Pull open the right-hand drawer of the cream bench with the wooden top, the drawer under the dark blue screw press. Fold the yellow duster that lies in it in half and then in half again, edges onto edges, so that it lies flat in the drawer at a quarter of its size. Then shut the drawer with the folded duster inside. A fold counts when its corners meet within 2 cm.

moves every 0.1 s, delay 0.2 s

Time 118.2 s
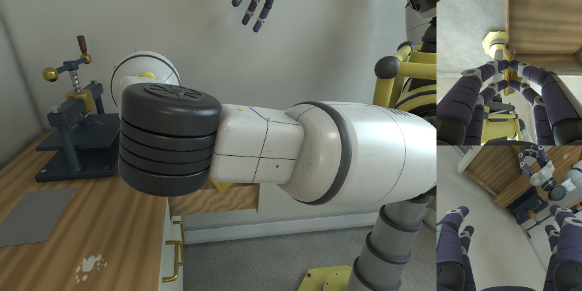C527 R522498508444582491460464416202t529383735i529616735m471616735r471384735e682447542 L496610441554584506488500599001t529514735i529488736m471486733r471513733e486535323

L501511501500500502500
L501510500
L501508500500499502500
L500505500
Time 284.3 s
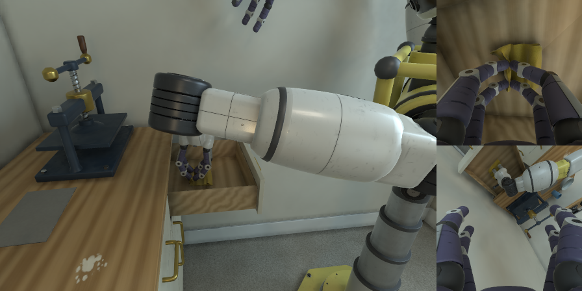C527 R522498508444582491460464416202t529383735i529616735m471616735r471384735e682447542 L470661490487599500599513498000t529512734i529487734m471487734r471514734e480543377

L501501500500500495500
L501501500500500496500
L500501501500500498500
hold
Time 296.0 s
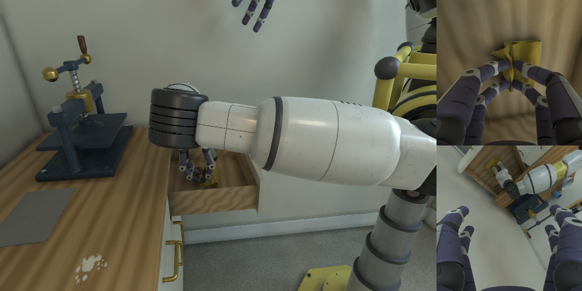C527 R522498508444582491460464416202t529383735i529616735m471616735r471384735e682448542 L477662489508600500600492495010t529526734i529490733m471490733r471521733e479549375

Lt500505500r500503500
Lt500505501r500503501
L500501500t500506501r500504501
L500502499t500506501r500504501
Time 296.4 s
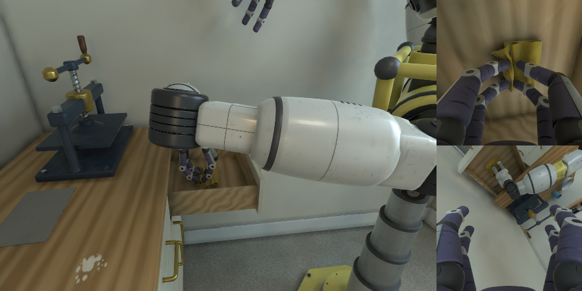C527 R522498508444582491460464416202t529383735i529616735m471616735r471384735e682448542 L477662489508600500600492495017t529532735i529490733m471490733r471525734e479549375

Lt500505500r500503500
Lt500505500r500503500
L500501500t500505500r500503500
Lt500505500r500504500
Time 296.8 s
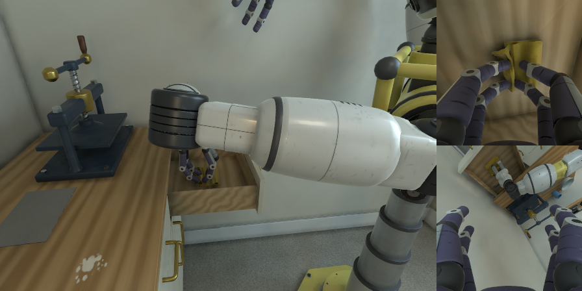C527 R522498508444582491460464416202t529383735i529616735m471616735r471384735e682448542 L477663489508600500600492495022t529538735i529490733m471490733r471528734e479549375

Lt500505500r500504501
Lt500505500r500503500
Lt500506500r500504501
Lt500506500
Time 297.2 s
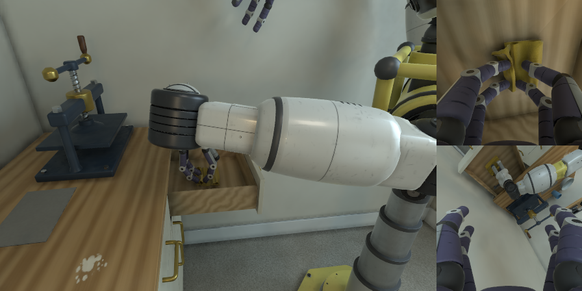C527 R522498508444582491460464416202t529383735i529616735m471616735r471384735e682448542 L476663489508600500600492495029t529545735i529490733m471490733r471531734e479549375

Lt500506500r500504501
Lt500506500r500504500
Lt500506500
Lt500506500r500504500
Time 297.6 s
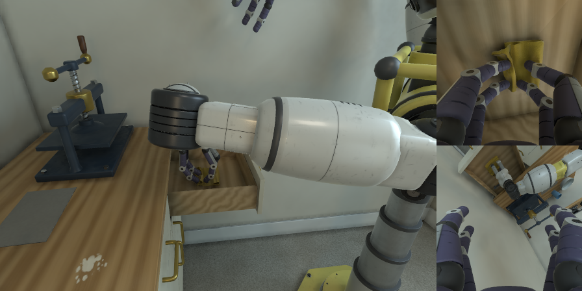C527 R522498508444582491460464416202t529383735i529616735m471616735r471384735e682448542 L477663489508600500600492495036t529552735i529490733m471490733r471535735e479549375

Lt500506500r500504501
Lt500506500r500504501
Lt500505500r500504501
Lt500505499
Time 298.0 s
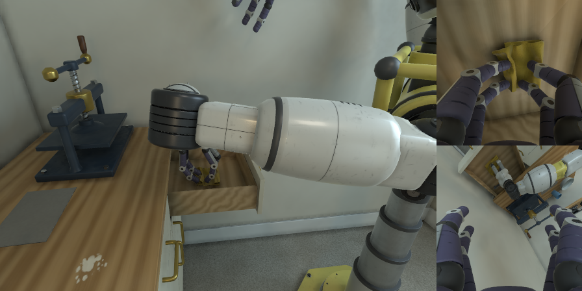C527 R522498508444582491460464416202t529383735i529616735m471616735r471384735e682448542 L477663489508600500600492495043t529559735i529490733m471490733r471539735e479549375

Lt500504499r500503500
Lr500503500
Lr500503500
Lr500503500
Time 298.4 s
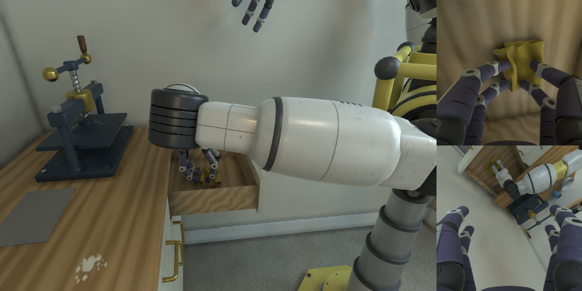C527 R522498508444582491460464416202t529383735i529616735m471616735r471384735e682448542 L477663489508600500600492495049t529565734i529490733m471490733r471543736e479549375

Lr500503500
Lr500503500
Lr500504500
hold
Lr500504500
Lr500504500
hold
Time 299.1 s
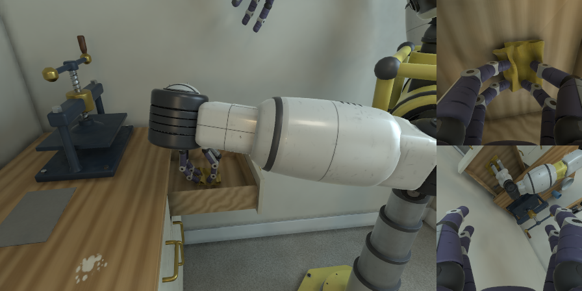C527 R522498508444582491460464416202t529383735i529616735m471616735r471384735e682448542 L477663489508600500600492495049t529565734i529490733m471490733r471548736e479549375

Lr500504500
hold
Lr500504500
Lr500504500
hold
Lr500504500
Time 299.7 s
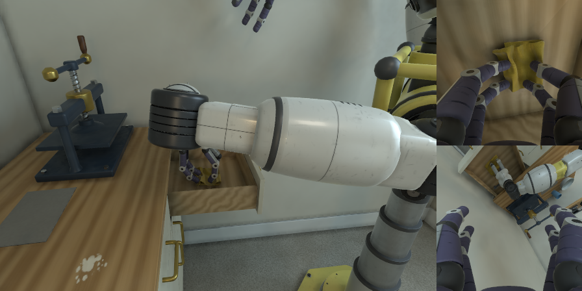C527 R522498508444582491460464416202t529383735i529616735m471616735r471384735e682448542 L477663489508600500600492495049t529565734i529490733m471490733r471554735e479549375

L500501500500500502500
Lr500503500
Lr500503500
Lr500503500
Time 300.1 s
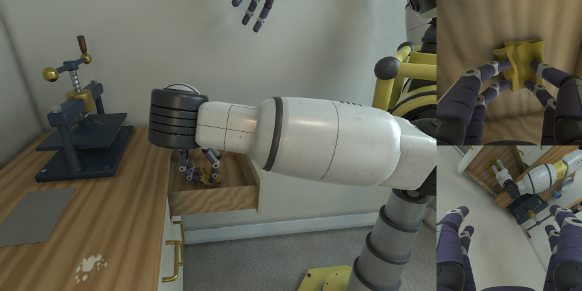C527 R522498508444582491460464416202t529383735i529616735m471616735r471384735e682448542 L476663489507600500600493495048t529565734i529491732m471490733r471557735e479549375

Lr500503500
Lr500503499
Lt500508500r500506500
hold
Lr500506500
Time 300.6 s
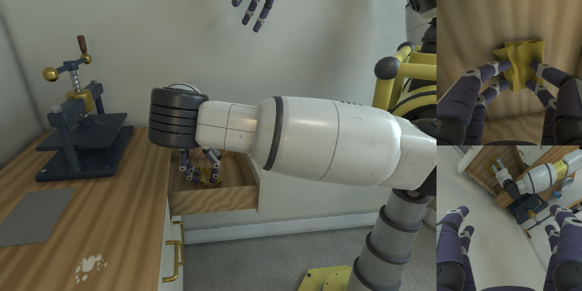C527 R522498508444582491460464416202t529383735i529616735m471616735r471384735e682448542 L476663489507600500600493495048t529565734i529491732m471490733r471560735e479549375

Lr500505500
Lr500505500
Lr500505500
hold
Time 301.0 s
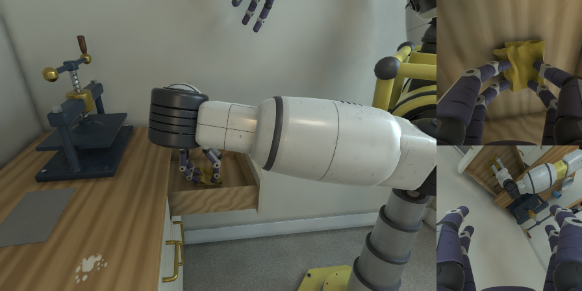C527 R522498508444582491460464416202t529383735i529616735m471616735r471384735e682448542 L476663489507600500600493495056t529572734i529491732m471490733r471567735e479549375

Lr500504499
hold
hold
L500497500
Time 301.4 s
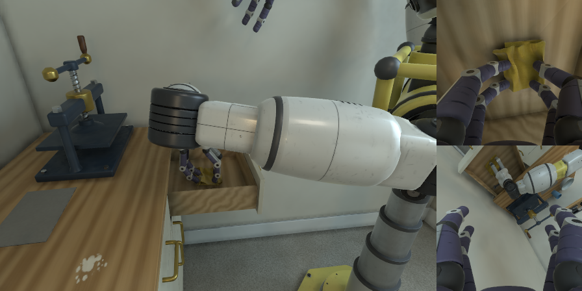C527 R522498508444582491460464416202t529383735i529616735m471616735r471384735e682448542 L476663489507600500600493495056t529572734i529491732m471490733r471572734e479549375

L500493500
L500490500
L499489500
L499490500e501492501
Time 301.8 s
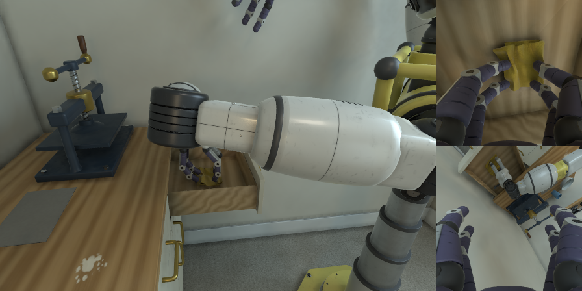C527 R522498508444582491460464416202t529383735i529616735m471616735r471384735e682448542 L476660489507600500600493495056t529572734i529490733m471490733r471573734e479548375

L499492500
L500495500
hold
hold
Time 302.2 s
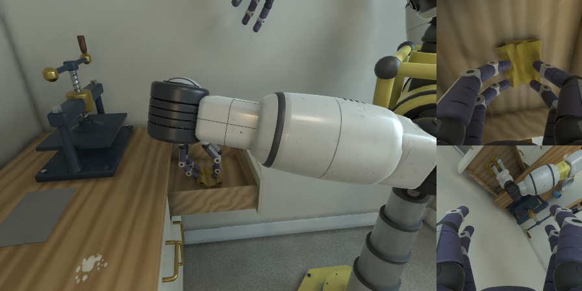C527 R522498508444582491460464416202t529383735i529616735m471616735r471384735e682447542 L476657489507600500600493495056t529572734i529490733m471490733r471573734e480545374

hold
Lt500491500i500498500m500497502r500494500
hold
Lt500492500i500498500
Lt500493500i500498500r500494500
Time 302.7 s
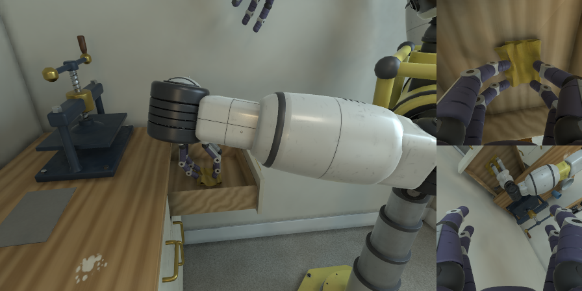C527 R522498508444582491460464416202t529383735i529616735m471616735r471384735e682447542 L476657489507600500600493495053t529568734i529489733m471489734r471570734e480545374

Lt500494500i500498500r500495500
Lt500494500i500498500r500495500
Lt500495500i500498500r500495500
Li500498500
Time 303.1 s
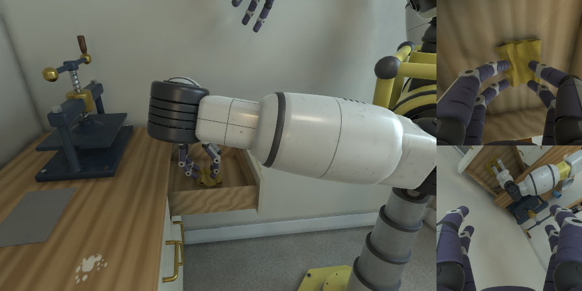C527 R522498508444582491460464416202t529383735i529616735m471616735r471384735e682447542 L476657489507600500600493495045t529558734i529487733m471488735r471563734e480545374

Li500498500r500496500
Li500498500r500496500
Li500497500r500496500
Lr500496500
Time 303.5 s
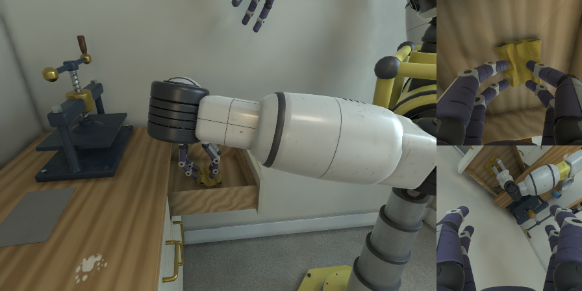C527 R522498508444582491460464416202t529383735i529616735m471616735r471384735e682447542 L476657489507600500600493495044t529555734i529485733m471488735r471559734e480545374

L500500501500499501500i500497500
L499500502500495501500i500497500
L500499504500491501500i500496501
L500499506500487501500i500496501
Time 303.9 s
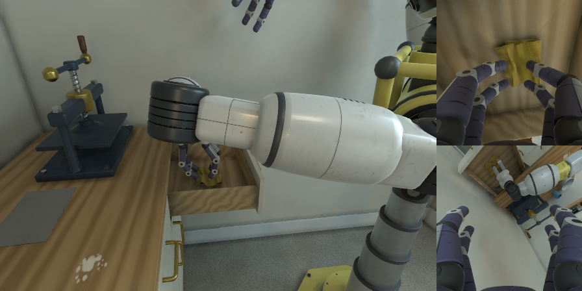C527 R521498508444582491460464416202t529383735i529616735m471616735r471384735e682447542 L476657489506600500600494497047t529555734i529482733m471488735r471555734e480545375

L500499506500485501500i500496501
L499499506500485501500i500496501
L499499506500485501500
L500500506500487501500i500496500
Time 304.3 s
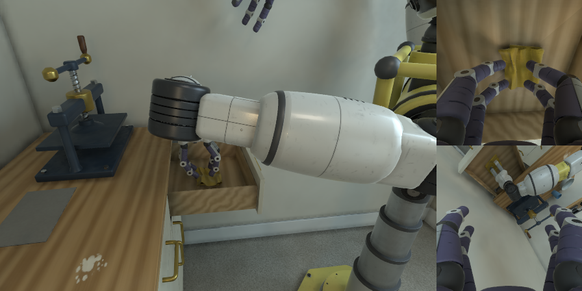C527 R522498508444582491460464416202t529383735i529616735m471616735r471384735e682447542 L476657491505600501599495516052t529555734i529478734m471488735r471555734e480544377

L500500505500489501500i500497500
L500500503i500497500
L500500501500498500500
L500500500i500498500
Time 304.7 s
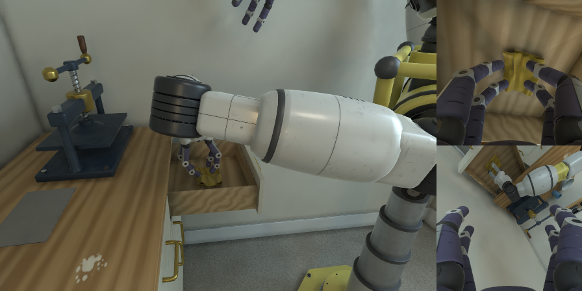C527 R522498508444582491460464416202t529383735i529616735m471616735r471384735e682447542 L475657493503600501594497534056t529555734i529474734m471488735r471555734e481544378

hold
hold
L500504500e501497501
L501509500e500501501
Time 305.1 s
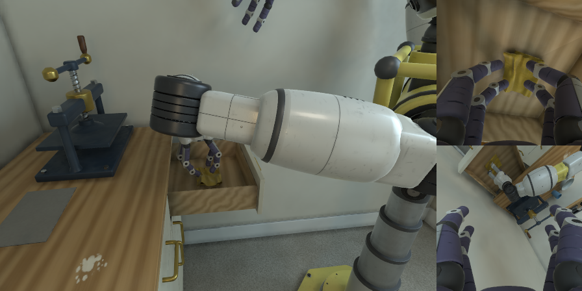C527 R522498508444582491460464416202t529383735i529616735m471616735r471384735e682447542 L476657494503600501594496535058t529555734i529472734m471488735r471555734e481544379

L501511500e500503503
L500510500e500503501
L500507500e499505499
L500505500e499504499
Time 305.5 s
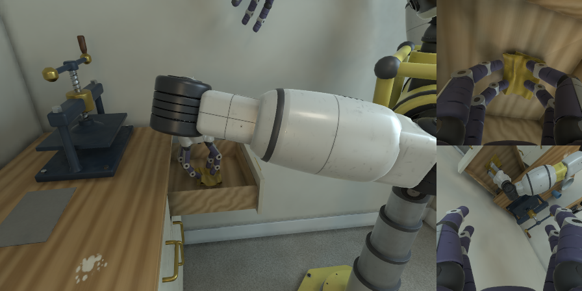C527 R522498508444582491460464416202t529383735i529616735m471616735r471384735e682448542 L476661494503600501594496535058t529555734i529471734m471488735r471555734e481545380

L500503500
L501505499
L499503500
hold
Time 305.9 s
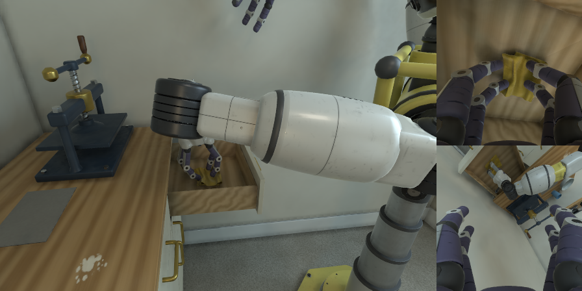C527 R522498508444582491460464416202t529383735i529616735m471616735r471384735e682447542 L476662494503600501594497535058t529555734i529471734m471488734r471555734e480546380

hold
hold
Lt500508501r500505501
hold
Lt500508500r500505500
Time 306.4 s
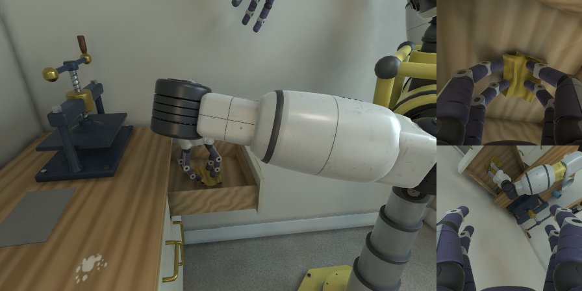C527 R522498508444582491460464416202t529383735i529616735m471616735r471384735e682447542 L476662493503600501594497535059t529556735i529471734m471488734r471556735e480546380

Lt500506499r500505500
Lt500505499
Lr500505500
hold
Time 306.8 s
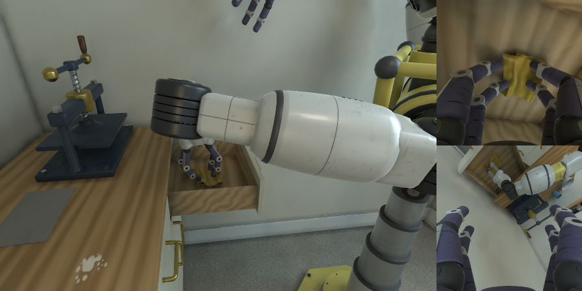C527 R522498508444582491460464416202t529383735i529616735m471616735r471384735e682447542 L476662494503600501594497535070t529567734i529471734m471488734r471562735e480546380

Lr500504499
hold
hold
L501502500500500501500r500501500
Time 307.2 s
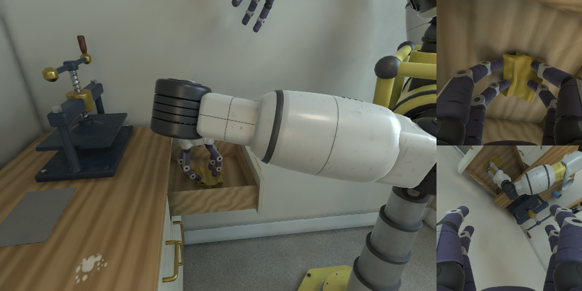C527 R522498508444582491460464416202t529383735i529616735m471616735r471384735e682447542 L476662494503600501594497535070t529567734i529471734m471488734r471566734e480546380

L501502500500500502500
hold
hold
hold
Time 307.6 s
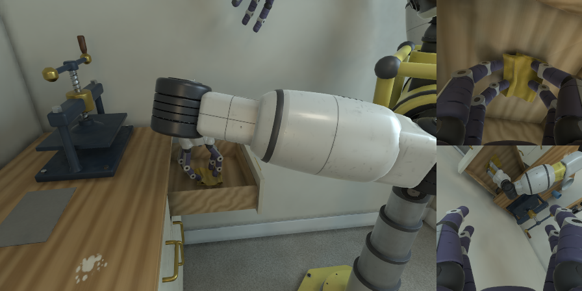C527 R522498508444582491460464416202t529383735i529616735m471616735r471384735e682447542 L476662494501600501594498535070t529567734i529471734m471489734r471567734e481545380

Lt500507500r500506500
hold
Lt500507500
Lt500506500r500506500
Lr500506500
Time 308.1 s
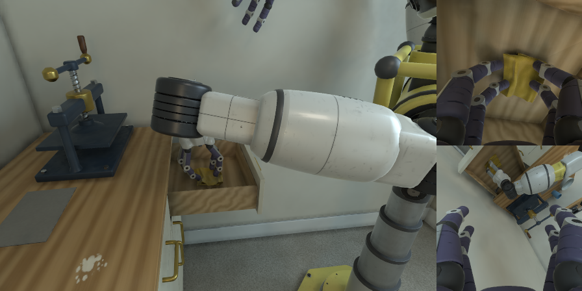C527 R522498508444582491460464416202t529383735i529616735m471616735r471384735e682447542 L476662494502600501594498535077t529574734i529471734m471489734r471572734e481545380

Lt500504500
Lt500503500r500504500
Lr500503500
Lt500502500
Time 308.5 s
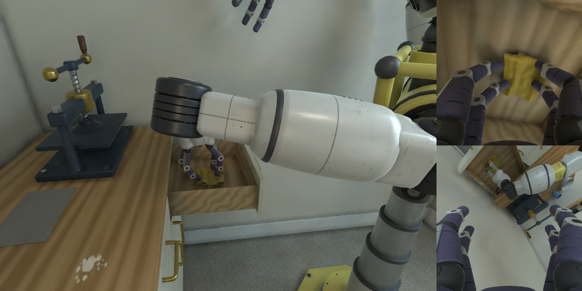C527 R522498508444582491460464416202t529383735i529616735m471616735r471384735e682447542 L476662494502600501594498535081t529578734i529471734m471489734r471578734e481545380

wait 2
L500496500
L500491500
L501487500
L501488500t500501500
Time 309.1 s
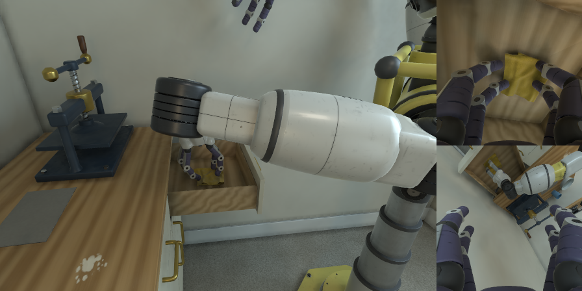C527 R521498508444582491460464416202t529383735i529616735m471616735r471384735e682447542 L476661494502600501594498535083t529580734i529471734m471488735r471580734e481545380

L500492500
hold
hold
Lt500491500i500497499m500498499r500494500
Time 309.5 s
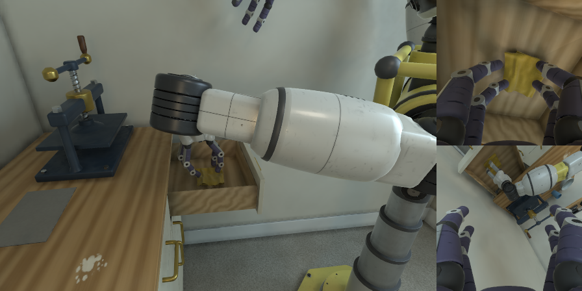C527 R522498508444582491460463416202t529383735i529616735m471616735r471384735e682447542 L476657493501600501594498535084t529581734i529471734m471488735r471580734e481543379

hold
Lt500491500i500497500m500498500
Lt500491500i500496501m500498500r500494500
Lt500491500i500495501m500498500r500494500
